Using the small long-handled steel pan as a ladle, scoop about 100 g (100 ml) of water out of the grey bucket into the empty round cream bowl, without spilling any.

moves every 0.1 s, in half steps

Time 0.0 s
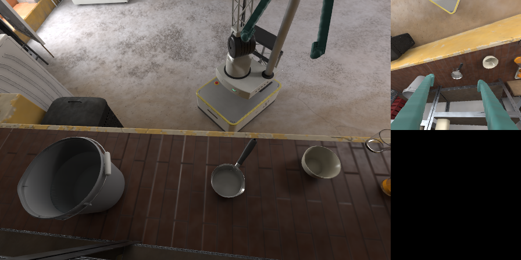C561 R556598375470576443588500453190e550533558

R500500500500500500460
R500504496497504497460
R500510491492508492460
R499522483486514482460
R496534476480522474460
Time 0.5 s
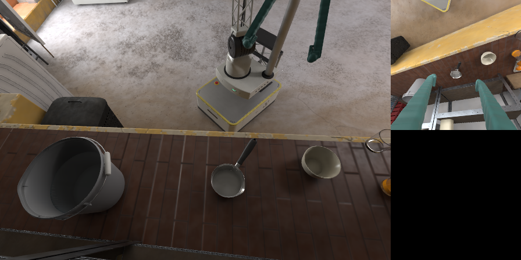C561 R556602372472574439584489447169e550533559

R497540469475528467460
R497544464472532462460
R497546464471532458460
R496548462473532457460
R495548465476532456462
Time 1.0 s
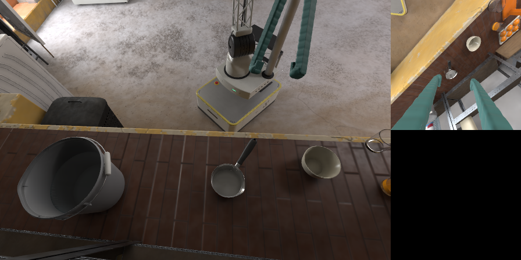C561 R555614363478568430554449434125e552534563

R495548463478532455500
R493548464481534456500
R493550464482534455500
R494550466484534454500
R492548466487536455500
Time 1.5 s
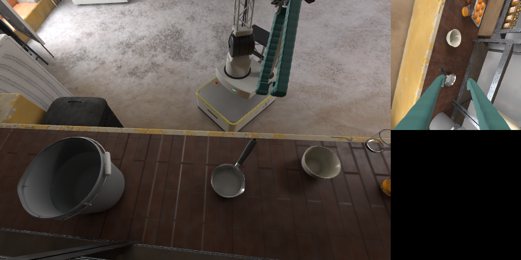C561 R553627353483564425507425435100e556533558

R493548464489536455500
R491548465491538454500
R490548467491538456500
R490548467494540457500
R490548467495542459500
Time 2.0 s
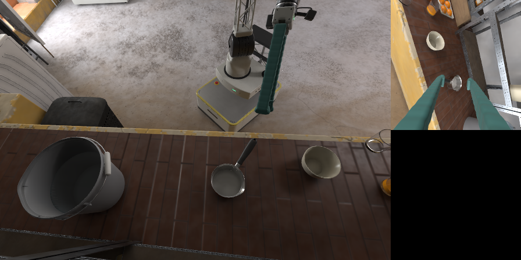C561 R551638345483565426459427445100e558531545

R487548466496542460500
R488548468498544460500
R486546469498546460500
R486548469496546462500
R487546471497546464500
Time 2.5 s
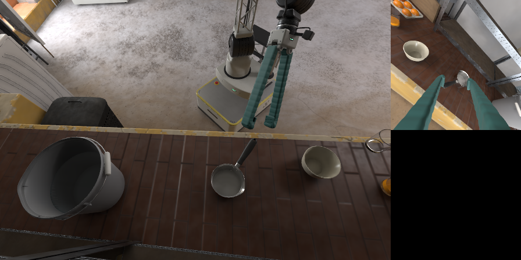C561 R547652336478570432416451476100e560529527

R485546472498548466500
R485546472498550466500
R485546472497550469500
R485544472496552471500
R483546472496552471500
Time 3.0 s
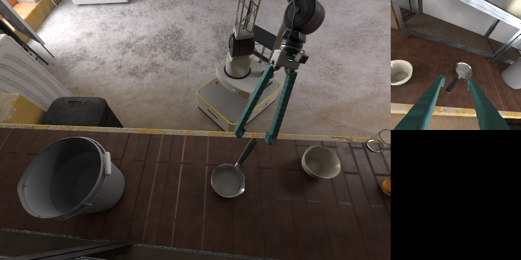C561 R543664328471577443404478519100e562530507

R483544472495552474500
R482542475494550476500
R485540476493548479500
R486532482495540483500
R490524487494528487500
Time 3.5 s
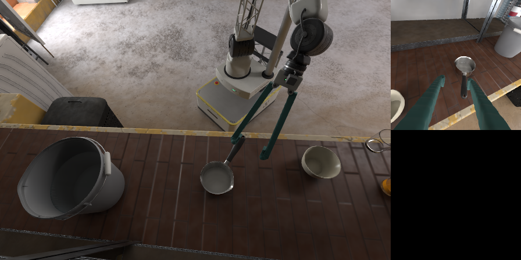C561 R539675322464581453418497557100e564533488

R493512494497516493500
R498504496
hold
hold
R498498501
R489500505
